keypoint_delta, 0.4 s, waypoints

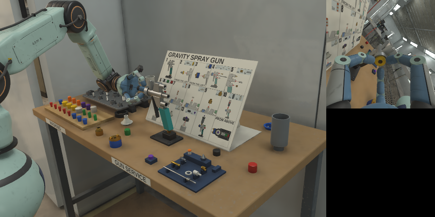R -83 322 1051, 68 -1 -73, -68 -40 -62, 27, tips 0 -23 133, 18 11 133, -18 10 133. Base. Camera 1268, -2 35 94, 100 7 0

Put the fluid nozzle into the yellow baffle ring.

R484479501504513505496519495t500501500i501500500m499500500 B500500500
